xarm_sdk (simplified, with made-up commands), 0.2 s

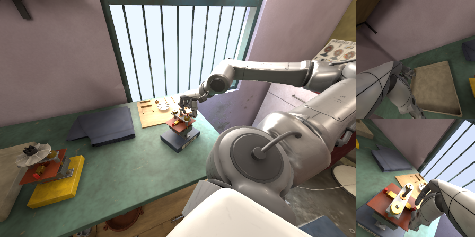R 366 -504 121, 6 -1 -100, 99 -13 6, 8, tips 17 34 122, 18 68 124, 7 48 73, -11 45 65. L 658 189 276, 0 0 -100, -100 0 0, 104, tips 9 10 133, 25 -112 135, 6 -113 135, -11 -113 131. Base. Head -54 38. Camera 104 -71 497, 46 -63 -62, -81 -59 0
right.set_servo_cartesian([366.3, -504.1, 120.6, 176.8, -0.1, 82.5])
right.set_gripper_position(65)
right.move_thumb(16.9, 33.6, 122.0)
right.move_index(18.1, 68.0, 123.9)
right.move_middle(7.3, 47.6, 73.1)
right.move_ring(-10.8, 45.1, 65.4)
left.set_servo_cartesian([658.3, 189.1, 275.7, 179.9, 0.1, -90.0])
left.set_gripper_position(850)
left.move_thumb(8.8, 9.9, 133.1)
left.move_index(24.9, -112.5, 134.8)
left.move_middle(6.5, -112.5, 135.3)
left.move_ring(-11.4, -113.3, 131.3)
base.move(0.0, 0.0, 0.0)
head.move(-53.8, 38.5)

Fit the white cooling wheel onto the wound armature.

right.set_servo_cartesian([366.0, -504.8, 125.4, 176.9, -0.1, 82.5])
right.move_thumb(16.6, 33.1, 122.0)
right.move_index(17.9, 68.2, 123.9)
right.move_middle(6.3, 47.6, 79.1)
right.move_ring(-10.8, 44.1, 70.4)
left.set_servo_cartesian([658.5, 189.0, 275.6, 179.9, 0.1, -90.0])
